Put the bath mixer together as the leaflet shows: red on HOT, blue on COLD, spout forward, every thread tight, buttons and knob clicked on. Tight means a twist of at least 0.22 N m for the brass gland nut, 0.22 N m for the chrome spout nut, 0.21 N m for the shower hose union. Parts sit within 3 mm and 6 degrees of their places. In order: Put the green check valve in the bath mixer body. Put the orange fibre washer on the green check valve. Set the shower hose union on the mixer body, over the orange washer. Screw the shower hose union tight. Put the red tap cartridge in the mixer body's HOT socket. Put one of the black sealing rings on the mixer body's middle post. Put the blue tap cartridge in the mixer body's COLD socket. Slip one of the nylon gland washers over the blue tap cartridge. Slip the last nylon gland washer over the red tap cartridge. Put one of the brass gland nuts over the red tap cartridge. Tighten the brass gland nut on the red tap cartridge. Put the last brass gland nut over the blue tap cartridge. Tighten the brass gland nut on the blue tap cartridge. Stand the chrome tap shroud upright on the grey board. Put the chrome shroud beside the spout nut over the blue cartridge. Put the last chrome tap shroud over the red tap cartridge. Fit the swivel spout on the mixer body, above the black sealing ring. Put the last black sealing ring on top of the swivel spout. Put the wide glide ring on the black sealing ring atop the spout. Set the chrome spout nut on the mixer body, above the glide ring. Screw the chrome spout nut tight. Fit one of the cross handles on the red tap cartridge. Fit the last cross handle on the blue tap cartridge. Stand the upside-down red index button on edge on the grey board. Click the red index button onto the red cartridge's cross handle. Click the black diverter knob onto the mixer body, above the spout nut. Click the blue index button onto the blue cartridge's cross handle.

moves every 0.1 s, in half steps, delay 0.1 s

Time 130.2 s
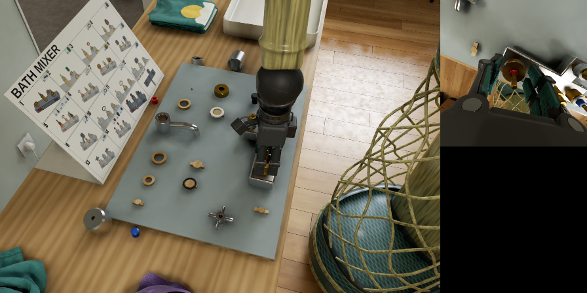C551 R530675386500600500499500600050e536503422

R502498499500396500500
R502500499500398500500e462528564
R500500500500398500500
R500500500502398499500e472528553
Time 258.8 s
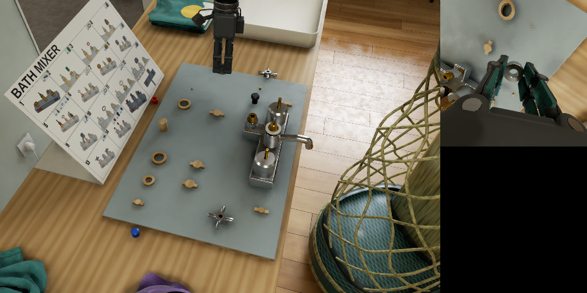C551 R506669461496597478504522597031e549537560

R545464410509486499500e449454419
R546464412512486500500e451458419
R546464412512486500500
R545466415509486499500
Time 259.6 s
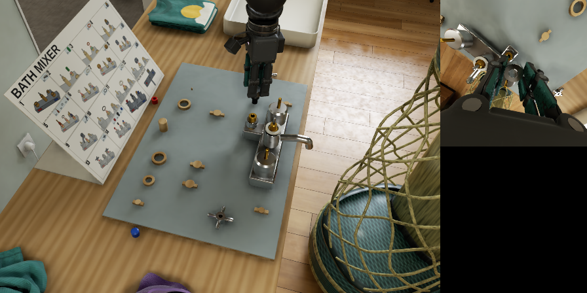C551 R526654423499600494482506598031e529518520

R542496417507488500500e469488392
R533510436506492498500
R523518457503494498500
R512512481
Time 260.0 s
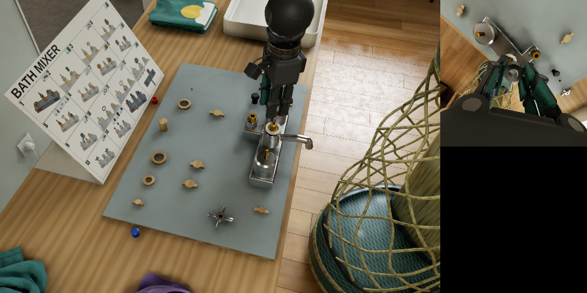C551 R534654407500600500475500597031e522515496

hold
hold
hold
R499510498
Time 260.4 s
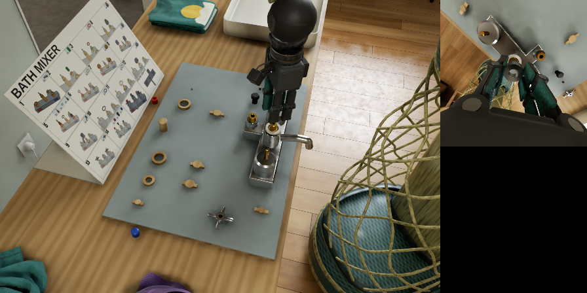C551 R535655406500600500474500596031e521515493

R497522499
R498526501
R500522500e491518494
R502512499
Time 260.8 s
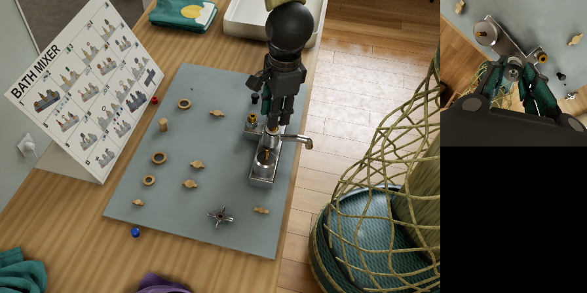C551 R535660406500600500474500596031e520518491

hold
hold
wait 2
R500502500
R500506500
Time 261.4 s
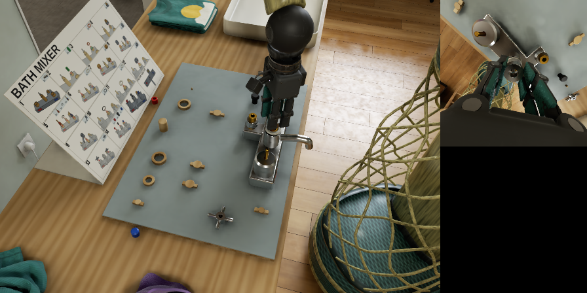C551 R535661406500600500474500596031e519519491

R502510499
R501510497
R500510500
R500508500
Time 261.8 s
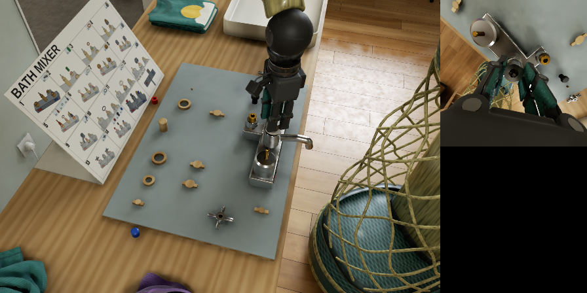C551 R535663406500600500474500596031e518520490

R500508500
R500510500
R500512500
R500516500
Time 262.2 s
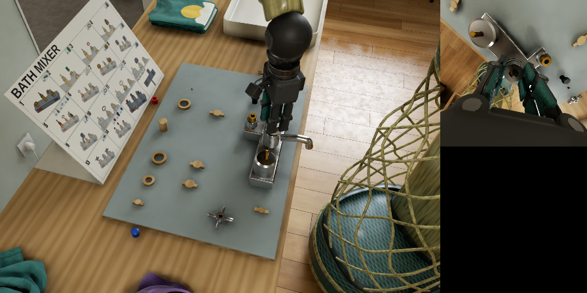C551 R535664406500600500474500596031e518521489

R500500500
hold
hold
hold
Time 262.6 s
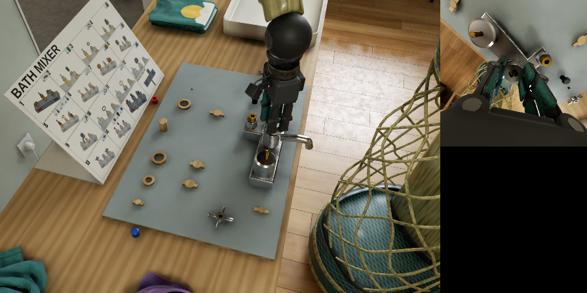C551 R535664406500600500474500596031e518521489

hold
hold
R500498500501516502500
R500500500501536502500
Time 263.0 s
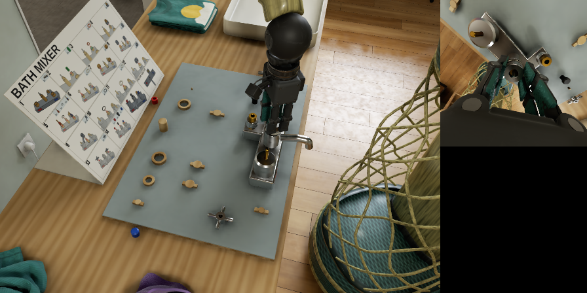C551 R535664406500600500475500597031e518521489

R500500500500562500500e498508508
R500500500500584500500e498514511
R500500500500596500500e498512511
R500500500500598500500
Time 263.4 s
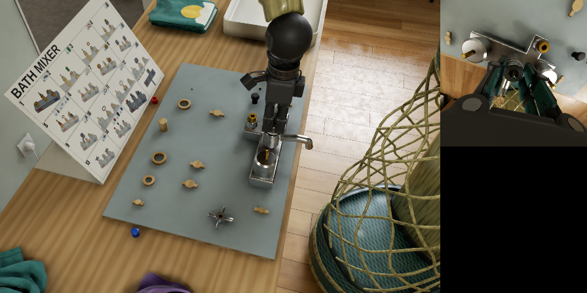C551 R535664406500600500527500596031e518522490

R502500499501596502500e497510507
R500500500501590502500
R500500500500558500500
hold
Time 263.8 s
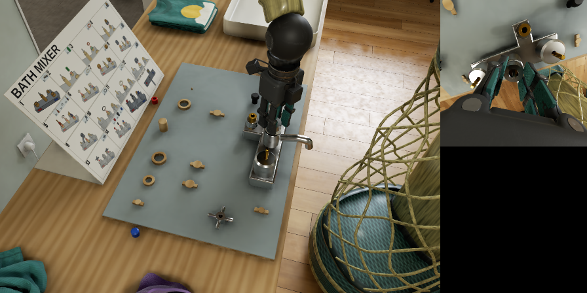C551 R535665406500600501582500558031e517524491

hold
hold
R500500500500500500513
hold
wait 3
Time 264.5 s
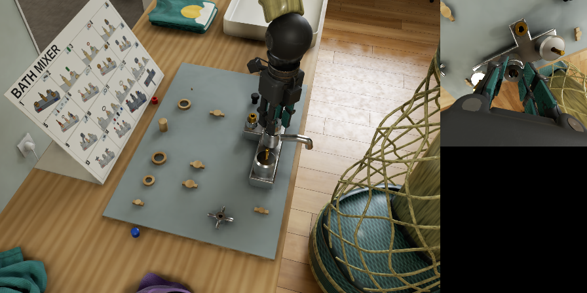C551 R535665406500600501584500555033e517524491

hold
R502500499500476500500e499502503
R502500499500436500500
R500500500500408500500e502490492
